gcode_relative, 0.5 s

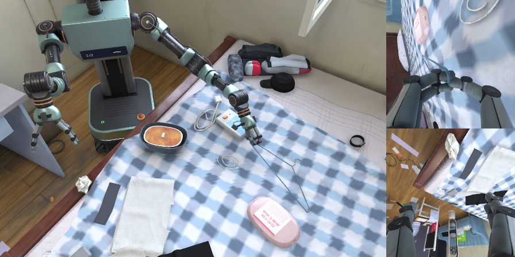R 737 -168 331, 50 0 -87, 0 100 0, 126, tips 0 -75 146, 12 74 147, -12 74 147. L 695 651 53, 76 21 -62, -59 -17 -79, 0, tips 0 4 128, 12 -1 129, -12 -2 129. Camera 1536 213 1309, -62 10 -78, 18 98 -1

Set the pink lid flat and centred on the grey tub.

T1 G91 G1 X0.0 Y0.1 Z0.0
T2 G91 G1 X28.1 Y0.4 Z-0.4 A-0.1 B0.1 C-1.3 S0.0
T2 M100 (middle) 0.0 -1.4 0.7
